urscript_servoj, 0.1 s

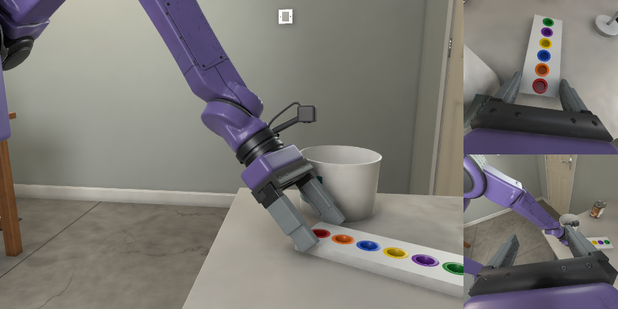R joints 139 66 72 141 98 30 10, 377 -14 343, 40 84 -38, 91 -42 2, 94. L joints 130 -15 8 98 141 -23 40, 619 54 21, 60 -38 -71, -53 -85 0, 76. Torso joints 673. Camera 543 -497 262, -8 97 -24, 100 8 -1
servoj([2.4303, 1.1493, 1.2534, 2.4634, 1.7097, 0.5223, 0.1776]) # right
rq_move(0) # right
servoj([2.2638, -0.2531, 0.1310, 1.7141, 2.4581, -0.3962, 0.6902]) # left
rq_move(49) # left
set_torso([0.673])

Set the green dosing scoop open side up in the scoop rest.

servoj([2.4312, 1.1483, 1.2519, 2.4648, 1.7050, 0.5212, 0.1828]) # right
servoj([2.3425, -0.2595, 0.1216, 1.8905, 2.5845, -0.5035, 0.6216]) # left
rq_move(62) # left
